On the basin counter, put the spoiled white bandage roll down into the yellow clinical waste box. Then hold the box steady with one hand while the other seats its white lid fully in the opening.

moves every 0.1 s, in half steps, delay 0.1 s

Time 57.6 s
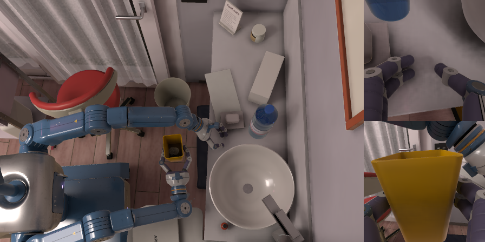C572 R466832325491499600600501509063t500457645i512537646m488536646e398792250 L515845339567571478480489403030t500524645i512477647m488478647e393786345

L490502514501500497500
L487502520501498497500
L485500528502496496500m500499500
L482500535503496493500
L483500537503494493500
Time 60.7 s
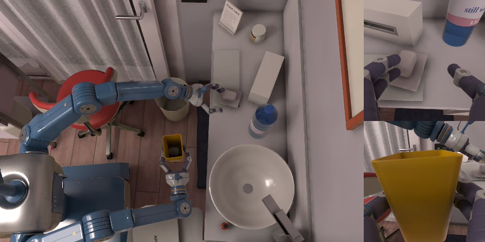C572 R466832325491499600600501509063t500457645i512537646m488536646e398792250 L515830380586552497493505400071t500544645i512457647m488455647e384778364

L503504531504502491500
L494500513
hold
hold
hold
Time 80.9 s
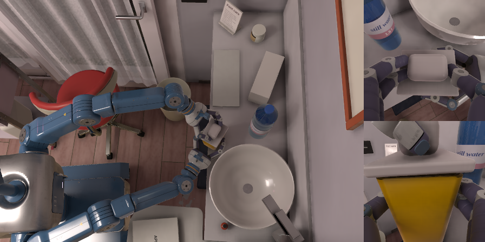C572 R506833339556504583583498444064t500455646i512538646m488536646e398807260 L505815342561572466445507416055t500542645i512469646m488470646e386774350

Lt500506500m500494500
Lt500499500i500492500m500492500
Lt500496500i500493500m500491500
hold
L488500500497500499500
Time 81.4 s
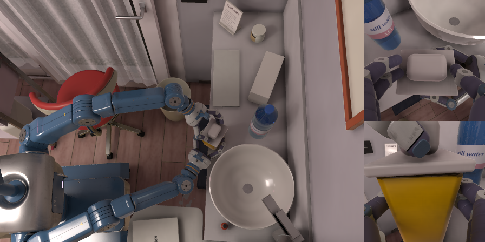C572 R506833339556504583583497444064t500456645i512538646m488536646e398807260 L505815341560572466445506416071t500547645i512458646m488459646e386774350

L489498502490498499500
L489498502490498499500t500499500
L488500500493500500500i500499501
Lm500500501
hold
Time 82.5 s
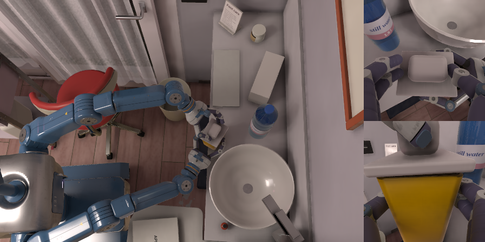C572 R506833339556504583583497444064t500456645i512538646m488536646e398807260 L506814342560570462446501416064t500542645i512460647m488461647e386775352

Lt500501500i500505500m500505500
Li500505500m500505500
Li500505500m500505500
Li500505500m500505500
Li500506500m500505500
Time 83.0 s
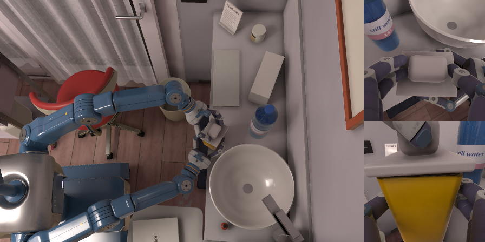C572 R506833339556504583583497444064t500456645i512538646m488536646e398807260 L506814342560570462446501416058t500542646i512467647m488467647e386775352

Li500506500m500505500
Li500506500m500505500
Lt500494500i500504499m500504499
Lt500482498i500512497m500512497
Lt500471494i500519494m500519494
Lt500470492i500522493m500521493
Lt500469491i500524492m500523492
hold
Lt500470492
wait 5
L486500500502502499500
L485502502503506501500
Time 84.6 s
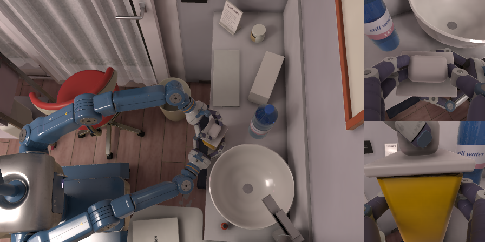C572 R506833339556504583583497444064t500456645i512538646m488536646e398807260 L506814342560570462446501416050t500539645i512471647m488472646e386775352

hold
L484506501
L483510499502500499500
L486514500505500497500
L486520500505500497500
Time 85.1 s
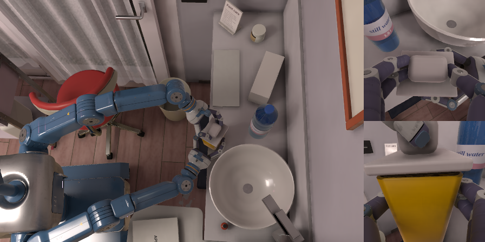C572 R506833339556504583583497444064t500456646i512538646m488536646e398807260 L506814342559571461443502418050t500539645i512471647m488472646e388777352

L487524499505500497500
L490528499505500497500
L490532499506500498500
L490534499
L493536500
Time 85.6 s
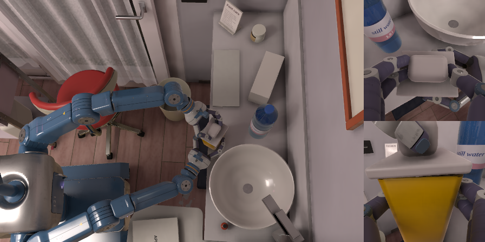C572 R506833339556504583583497444064t500456645i512538647m488536646e398808260 L506814342563569464444508418050t500539645i512471647m488472646e385773351

hold
L493534500499500506500
L493528500
L493522500
L492516498
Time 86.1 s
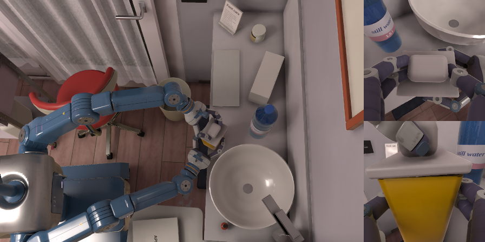C572 R506833339556504583583497444064t500456645i512538647m488536646e398808260 L506815342562569464444507417050t500539645i512471646m488472646e385774352

L490514499
L490512499
hold
hold
L490516499500502504500
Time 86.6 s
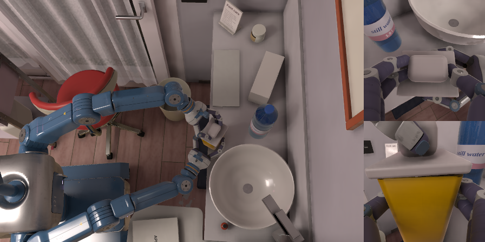C572 R506833339556504583583497444064t500456645i512538647m488536646e398807260 L506815342562570464444507417050t500539645i512471646m488472646e386774351

L490522499501502509500
L487526499
L487532499502500506500
L487538499
L487542499
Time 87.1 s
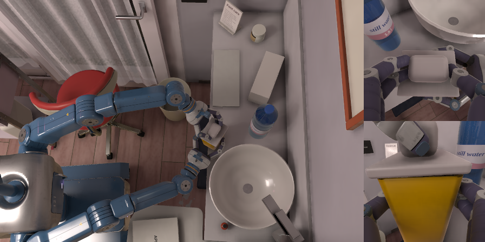C572 R506833339556504583583497444064t500456645i512538647m488536647e398807260 L506815343559572464443506418050t500540645i512472646m488473646e388777351

L487544499502500506500
L489546498
L487546499501500509500
L485548498499500510500
L486546497503500508500
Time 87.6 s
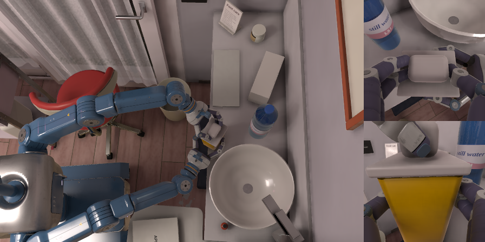C572 R506833339556504583583497444064t500456645i512538647m488536647e398808260 L506815342559573464443505418050t500540645i512472646m488473645e389779351

L486546497505500504500
L489546498501500502500
L488544500498500501500
L488538500498500504500
L487530499
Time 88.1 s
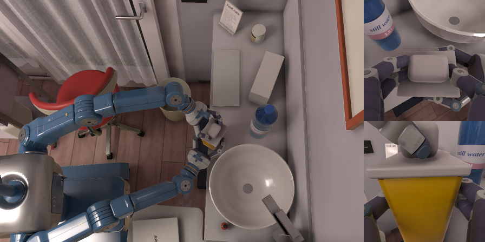C572 R505833339556504583583497444064t500456645i512538647m488536647e398808260 L506815342560571465444507418050t500540645i512471646m488473645e387776351

L488522500499500506500
L487514499499500503500
L487512499
hold
hold
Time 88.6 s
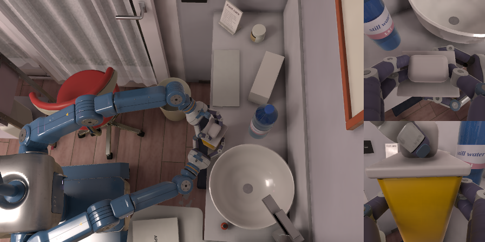C572 R506833339556504583583497445064t500456645i512538647m488536646e398807260 L506815342559572464443506418050t500540645i512472646m488473645e387777351

hold
L485508498
L485502498
L483498499
L483496499
L480496498
hold
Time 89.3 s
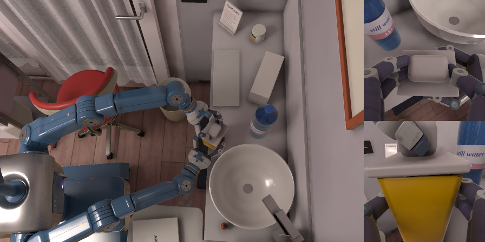C572 R506833339556504583583497444064t500456645i512538647m488536646e398807260 L506815343559573464443505418051t500540645i512471646m488473646e388777351

hold
L482498497498500501500
hold
hold
L479496497501502497500
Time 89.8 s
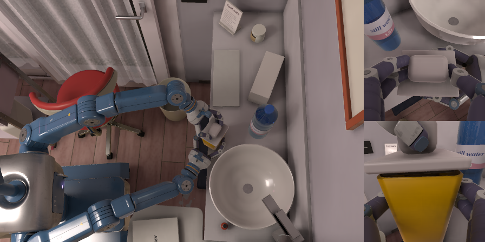C572 R506833339556504583583498444064t500456645i512538647m488536646e398807260 L506814343559573464443505418051t500540645i512471646m488473646e388778351

L480490498502502496500
L480484498
L480486498501500497500
L479490497
L480490498
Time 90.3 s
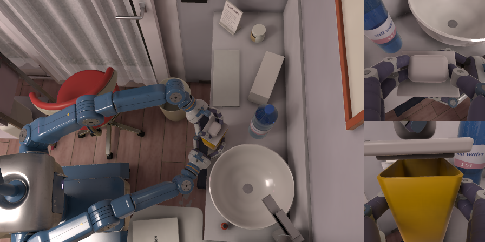C572 R506833339556504583583498444064t500456645i512538647m488536646e398807260 L506810343560572464443507418051t500540645i512471646m488473646e388777351

L482496497
hold
hold
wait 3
L482510497500498500500
L483516496
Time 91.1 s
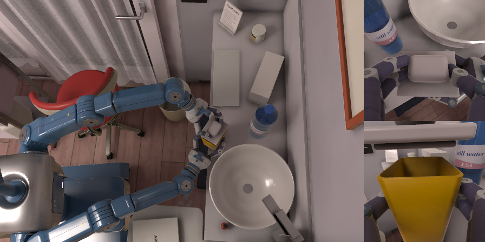C572 R506833339556504583583498444064t500456645i512538647m488536646e398807260 L506809343560572464443507418051t500540645i512471646m488473646e388778351

L483522496500498500500
L483522496
L482518497499498498500
L482518497
L485516498
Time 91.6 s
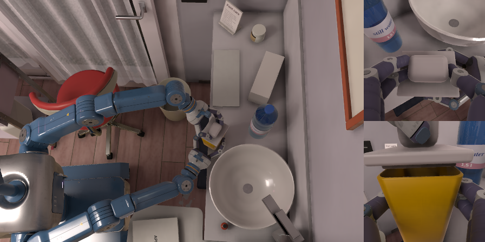C572 R506833339556504583583498444064t500456645i512538647m488536646e398807260 L506813342560572465444507418051t500540645i512471646m488473646e387776351

L487514499
L487518499499500503500
L487524499500500504500
L487530499502500506500
L487536499
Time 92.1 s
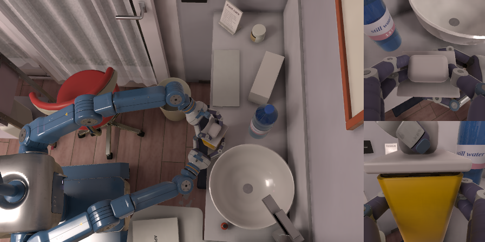C572 R506833339556504583583497444064t500456645i512538647m488536646e398807260 L506815342560571465444506417051t500540645i512471646m488473646e387776351

L487542499502500506500
L487546499500502507500
L487550499501502509500
L487554499
L487554499500500507500
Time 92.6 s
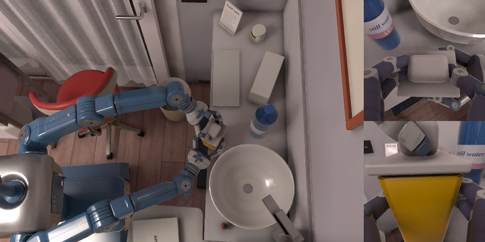C572 R506833339556504583583497444064t500456645i512538647m488536647e398808260 L506815342559573464444505418051t500540645i512471646m488473645e389779351

L487554499
L487554499503500508500
L488554496505500508500
L489552498502500506500
L490552499498500504500
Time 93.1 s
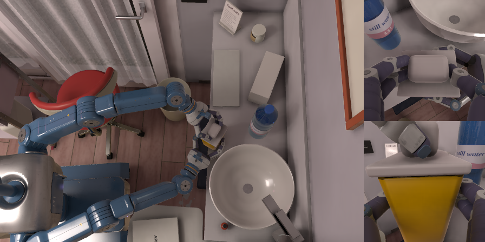C572 R505833339556504583583497444064t500456645i512539647m488537647e398808260 L506815342559573466444506418051t500540645i512471646m488473645e389779351

hold
L487552499498500508500
L487546499
L487540499500500507500
L487532499
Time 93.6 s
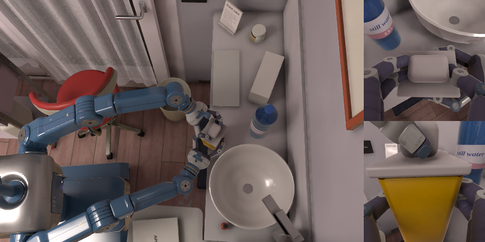C572 R505833339556504583583497444064t500456645i512539647m488537647e398808260 L506815342559572465444506418051t500540645i512472646m488473645e388778351

L487524499499500503500
L487516499
L487512499
L487512499500500500500
hold
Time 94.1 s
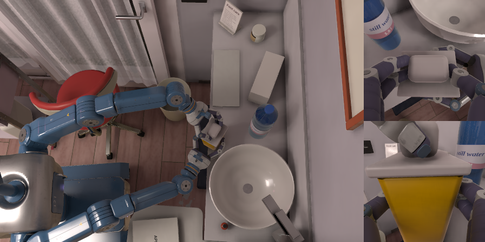C572 R506833339556504583583497444064t500456645i512538647m488536647e398807260 L506815342559573465444506417051t500540645i512472646m488473645e388777351

hold
hold
L485516498
L486520500500500504500
L486528500
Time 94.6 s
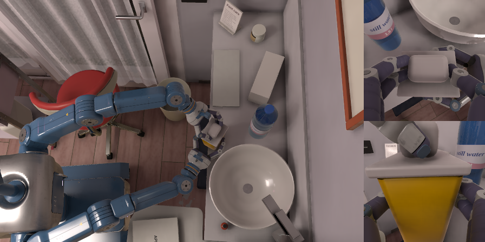C572 R506833339556504583583497444064t500456645i512538647m488536647e398807260 L506815342560572465444506417051t500540645i512471646m488473645e387776351

L486534500500500504500
L486540500
L486546500500500507500
L486550500
L486552500
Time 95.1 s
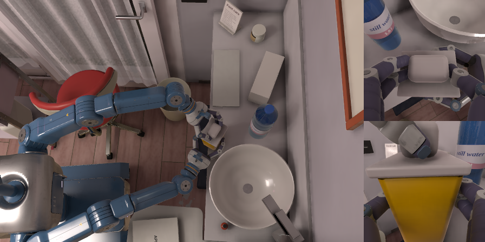C572 R506833339556504583583497444064t500456645i512538647m488536647e398808260 L506815342560572465444507417051t500540645i512472646m488473645e388777351

L486554500
L488554500499500510500
L488554500
hold
hold
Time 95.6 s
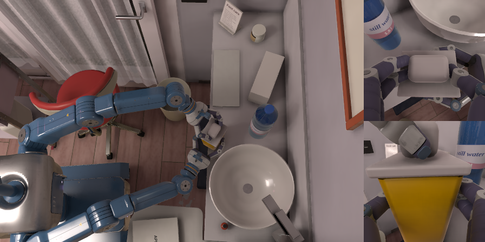C572 R505833339556504583583497444064t500456645i512538647m488536647e398808260 L506816342559573465444507418051t500540645i512472646m488473645e388778351

L488546500498500508500
L488540500499500506500
L487532499
L487522499499500503500
L487516499498500501500
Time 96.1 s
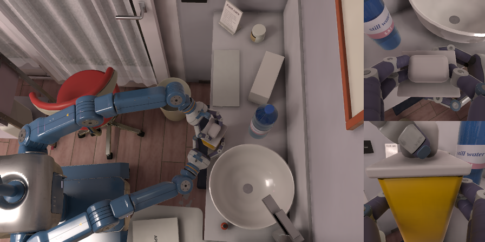C572 R506833339556504583583497444064t500456645i512538647m488536647e398808260 L506815342559573465444506418051t500540645i512472646m488473645e388778351

L487510499
L487506499500500500500
L486504500
L485502498499500498500
L483500499
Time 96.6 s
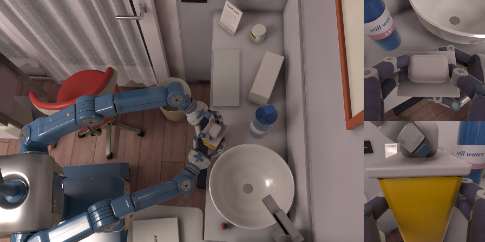C572 R506833339556504583583497444064t500456645i512538647m488536647e398807260 L506815342560572465444506418051t500540645i512472646m488473645e387777351

hold
hold
Rt500524496i500480496m500481496 L485500498
Rt500508499i500493499m500494499
Rt500499500i500501500m500501500
Rt500497500i500503500m500503500
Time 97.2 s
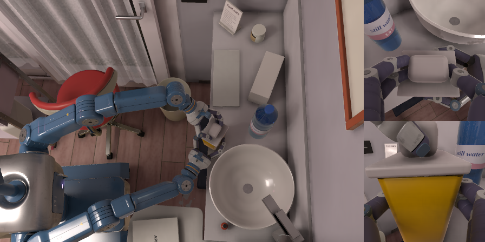C572 R506833339556504583583498444066t500455645i512539647m488537647e398807260 L506815342560572465444506417051t500540645i512472646m488473645e387776351

Rt500496500i500505500m500505500
Rt500492500i500512500m500514500
Ri500509500m500512500
Rt500498500m500508500
Rt500502500
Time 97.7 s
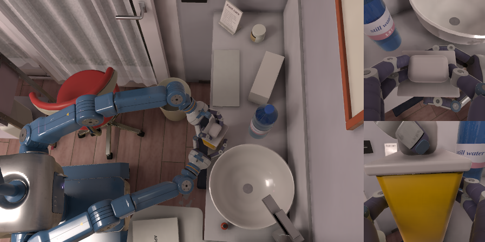C572 R506833339556504583583498444084t500448645i512550647m488550647e398807260 L506815342560572464444506418051t500540645i512472646m488473645e387777351

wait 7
L483500499
L482498497
L482496497
L483496496
L485496498
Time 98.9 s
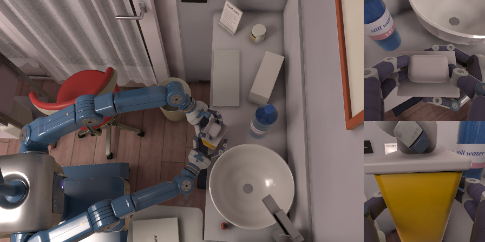C572 R506833339556504583583498444083t500449645i512550647m488550647e398807260 L506814342560572464444506418051t500540645i512472646m488473645e387776351

hold
hold
hold
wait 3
L479500497
hold
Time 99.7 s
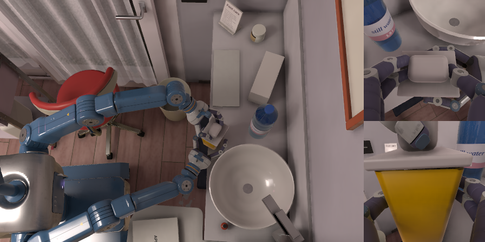C572 R506833339556504583583498444083t500449645i512550647m488550647e398807260 L507814343560572464444506418051t500540645i512472646m488473645e387777351

L482500497
hold
hold
hold
hold
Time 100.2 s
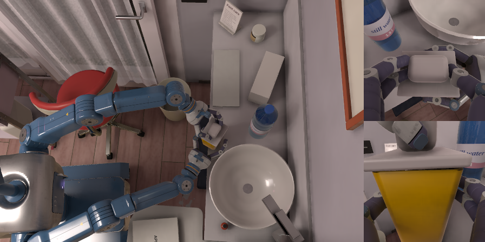C572 R506833339556504583583498444083t500449645i512550647m488550647e398807260 L506814342560572464444506418051t500540645i512472646m488473645e387776351

R470496490500498500500t500494500i500506500m500506500 L487496501502496499500
R468496483 L490494506502490499500
R464496477502496499500 L494496509499480498500
R462496474502492499500 L496496512499470498500
R459496476500488500500 L497496514502466499500
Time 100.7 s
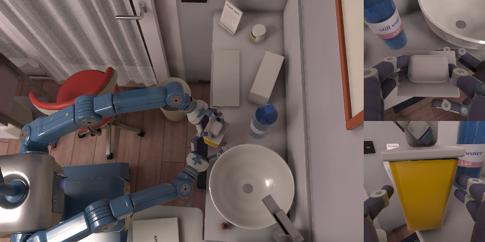C572 R503833336554503584584498446094t500444645i512555647m488555647e397802260 L508813345563572471453506412051t500540645i512472646m488473645e387775350

R458494479500486500500 L500498514502466499500
R457496480500482500500 L500500514500464500500
R456498483500480500500 L498502511500466500500
R454496484500478500500 L498502511502466499500
R457494485500480500500 L496500509501466497500
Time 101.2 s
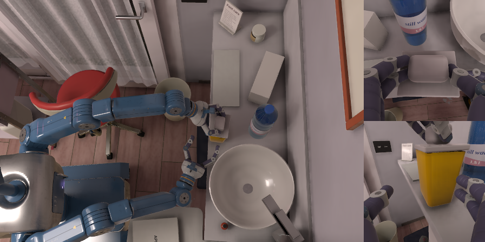C572 R495833331542503591591497458095t500443645i512555647m488555647e397795256 L511813349569572493482507402051t500540645i512472646m488473645e386773346

R462496489500484500500 L494502509499472498500
R469496491500488500500 L492506505500478500500
L488510503
L486512500
L484510501
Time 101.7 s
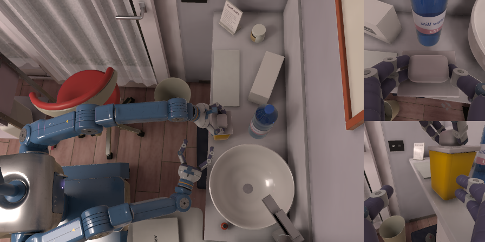C572 R490833329532504595595497468095t500443645i512555647m488555647e397792254 L513815351569572506502507400051t500540645i512472646m488473645e388776343

R488496500500498500500 L484510501
hold
hold
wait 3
R493498500
hold
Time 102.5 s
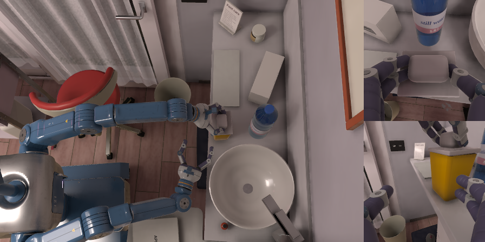C572 R490832329532504595595497468095t500443645i512555647m488555647e397793254 L513815351570572506502507400051t500540645i512472646m488473645e388775343

R491498501
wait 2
L486508500499500503500t500484498i500512498m500512498
L485508498499500506500t500499500i500501500m500501500
L483508499t500502500i500498500m500498500
L480508498499500503500t500504500i500496500m500496500
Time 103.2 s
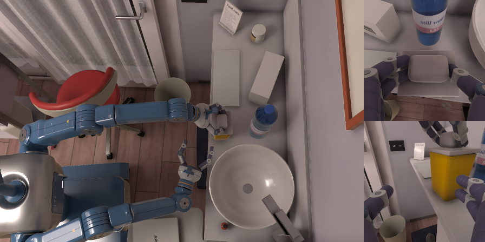C572 R490832329532504595595497468095t500443645i512555647m488555647e397793254 L513815351568573506502507400052t500541645i512471646m488472646e389777343

L480506498t500510500i500484500m500484501
L483504499t500510500i500484500m500480501
Lt500505500i500488500m500479500
L481502500t500497500m500485499
L478498499i500499500m500496500
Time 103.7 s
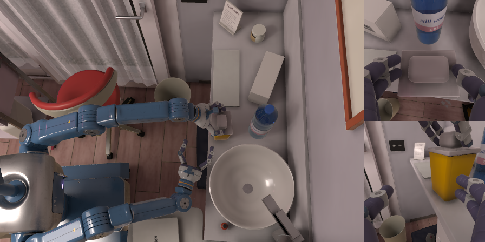C572 R490833329532504595595497468095t500443645i512555647m488555647e397793254 L513815351567574506501507400079t500551645i512456647m488455646e389778343

L477496498m500503501
L477494498m500506501
L480494498
L480496498
hold
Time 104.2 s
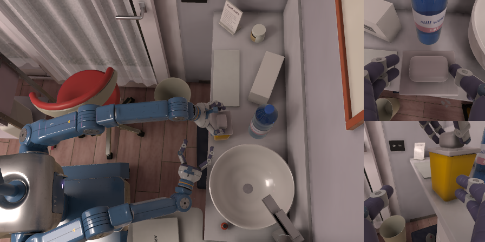C572 R490833329532504595595497468095t500443645i512555647m488555647e397793254 L513813351567574506501507400075t500546645i512455647m488454647e389778343

hold
hold
R489498498 L477496498t500507500i500493500m500493500
R486498497 L472486497501500497500
R483496492502498499500 L462474493
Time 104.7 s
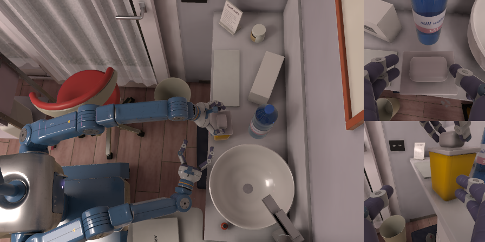C572 R490833328532504595595498468095t500443645i512555647m488555647e397793254 L513813351567574506501507400080t500549645i512452647m488452647e389778343

R478494488502496499500 L454462491i500497500
R476496484500494500500 L445458492
R476498484 L438462492500500500500
R479498485500496500500 L437462495
R480496487500496500500 L441466497
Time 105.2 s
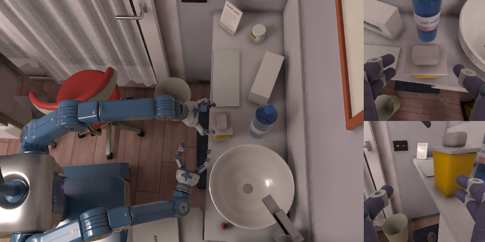C572 R486833325529503596596497471095t500443645i512555647m488555647e397790252 L501803349569573506502507400088t500553645i512448647m488448647e377762341

R485498491500496500500 L456474497
R488498496 L473484498
R492498498 L486494500
hold
hold
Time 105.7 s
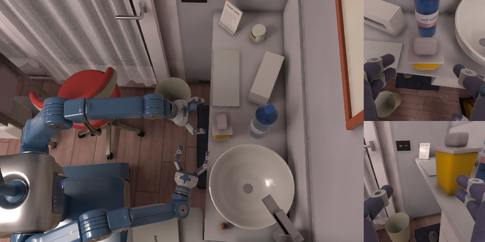C572 R485833323527503596596497473095t500443645i512555647m488555647e396788251 L494798349568573506502507400088t500553645i512448647m488448647e368754341

hold
hold
hold
L497500499
hold
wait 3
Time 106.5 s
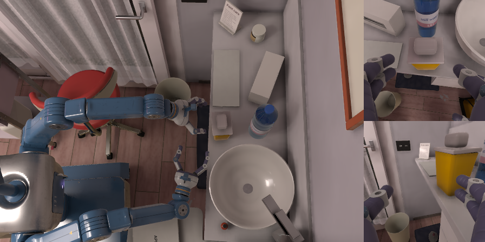C572 R485832323527503596596497473095t500443645i512555647m488555647e396788251 L494798349568573506502507400088t500553645i512448647m488448647e369755341

hold
hold
hold
hold
hold
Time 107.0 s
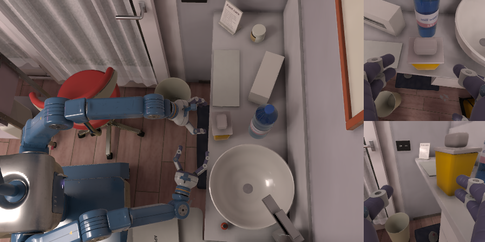C572 R485832323527503596596497473095t500443645i512555647m488555647e396788251 L494798349568573506502507400088t500553645i512448647m488448647e369755341

hold
hold
hold
hold
hold
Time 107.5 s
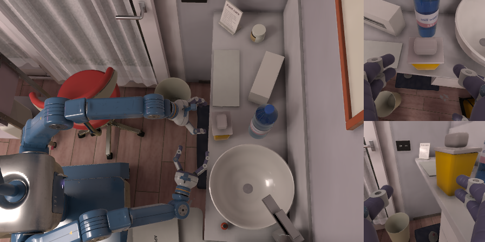C572 R485832323527503596596497473095t500443645i512555647m488555647e396788251 L494798349568573506502507400088t500553645i512448647m488448647e369755341

done
